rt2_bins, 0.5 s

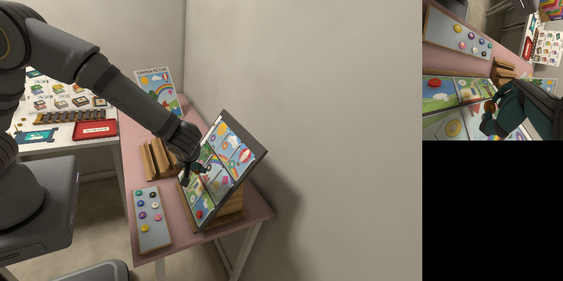R 523 -38 191, 69 0 -72, -41 82 -39, 11, tips 14 22 90, 15 55 92, 5 36 61. Base. Camera 333 -450 611, 39 73 -56, 91 -40 11

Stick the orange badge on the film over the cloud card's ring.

0 183 146 166 128 81 128 223 128 128 128 128 128 128 128 128 128 128 128 128
